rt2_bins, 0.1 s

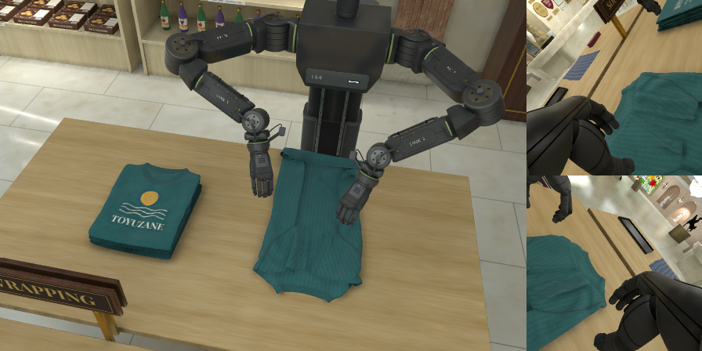R 461 -159 1011, -4 -1 -100, 92 38 -4, 41, tips 13 12 104, 18 66 105, 3 66 105, -11 67 103, -23 69 92. L 478 89 970, -4 1 -100, -85 53 4, 41, tips 13 -12 104, 17 -66 105, 4 -66 105, -10 -67 103, -23 -69 92. Base. Camera 1432 15 2055, -69 -13 -71, -20 98 1

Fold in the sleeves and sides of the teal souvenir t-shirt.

0 130 127 127 128 128 134 126 128 128 128 128 128 128 128 128 128 128 128 128 128 128 128 130 127 125 128 127 118 124 128 128 128 128 128 128 128 128 128 128 128 128 128 128 128 128 128 128
